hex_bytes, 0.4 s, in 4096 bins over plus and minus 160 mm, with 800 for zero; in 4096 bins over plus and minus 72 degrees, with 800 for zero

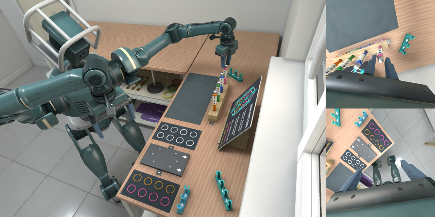R -225 537 503, 0 100 0, -81 0 -59, 110. L 236 699 1015, 1 100 1, 83 -1 56, 25. Base. Camera 1638, -9 69 72, 99 13 0

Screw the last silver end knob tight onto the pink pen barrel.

800800800800800800000805803801805801707FFF800800800
